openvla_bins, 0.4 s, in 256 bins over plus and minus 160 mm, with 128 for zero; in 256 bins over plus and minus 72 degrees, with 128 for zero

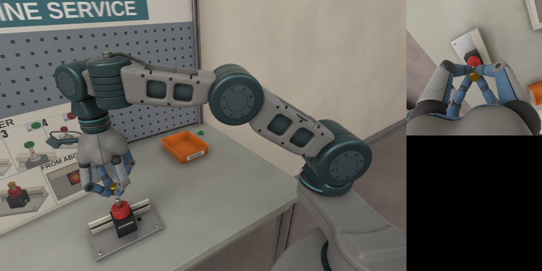R -216 124 565, 4 88 47, 62 -39 68, 16, tips 0 -17 155, 17 0 156, 0 18 156, -18 0 156. Base. Camera 515, -4 -88 -47

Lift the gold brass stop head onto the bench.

130 127 130 128 128 128 2 128 128 128 128 128 128 128 128 128 128 128 128 128 128 128
